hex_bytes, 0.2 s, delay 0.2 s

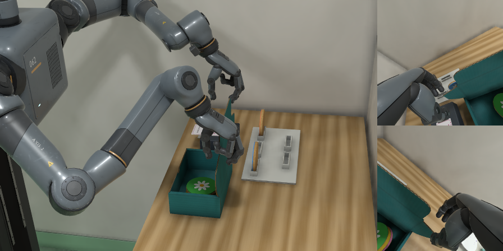R 42 771 1197, -10 99 1, 98 11 -20, 35, tips 17 21 123, 26 73 125, 6 73 125, -13 40 67. L 66 752 1483, -15 99 -6, -99 -15 1, 36, tips 17 -20 124, 26 -73 125, 6 -73 125, -13 -40 67. Base. Camera 1781, -2 50 87, 100 4 0

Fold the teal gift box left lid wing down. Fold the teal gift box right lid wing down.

801807810800800800A1780080080080080080080080080080080080082477887581F7A68A49E1800800800800800800800800800800800800800800800
